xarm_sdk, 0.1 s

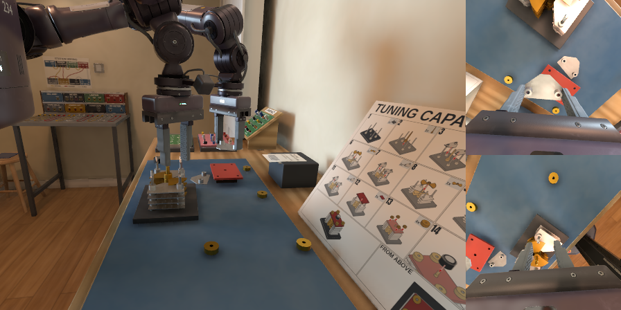R 417 -63 994, 0 0 -100, -82 -57 0, 40. L 564 70 987, 0 0 -100, -41 91 0, 69. Base. Camera 380 -562 1148, 29 91 -29, 96 -29 4
right.set_servo_cartesian([416.5, -62.8, 994.0, 179.9, 0.1, -55.6])
right.set_gripper_position(306)
left.set_servo_cartesian([564.1, 69.8, 987.4, -179.8, 0.0, -155.9])
left.set_gripper_position(534)
base.move(0.0, 0.0, 0.0)

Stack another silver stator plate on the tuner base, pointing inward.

right.set_servo_cartesian([429.6, -117.5, 993.3, 179.8, -0.1, -59.5])
left.set_servo_cartesian([502.7, 59.1, 987.9, -180.1, -0.4, -132.8])
left.set_gripper_position(501)
base.move(0.1, -0.1, 0.0)
